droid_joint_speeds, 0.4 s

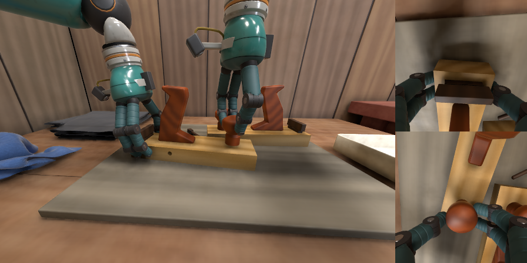R joints 110 59 -72 120 97 -89 83, 419 -97 90, -1 1 -100, 100 4 -1, 33, tips 0 -26 145, 12 24 146, -12 24 146. L joints 109 58 -81 108 -82 71 57, 466 65 36, -6 -20 -98, 96 -27 0, 62, tips 0 42 145, 12 -37 146, -12 -38 146. Torso joints 390. Base. Head -5 20. Camera 189 -9 156, 94 -9 -34, -10 -100 0

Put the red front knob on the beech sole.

[0.02, 0.00, -0.03, 0.01, 0.00, 0.03, 1.97, 0.86, 0.000, 0.000, 0.000, 0.000, 0.000, 0.000, 0.000, 0.000, 0.000, 0.00, 0.00, 0.00, 0.00, 0.00, 0.00, 0.00, 0.62, 0.000, 0.000, 0.000, 0.000, 0.000, 0.000, 0.000, 0.000, 0.000, 0.000, 0.000, 0.000, 0.000, 0.00, 0.00]
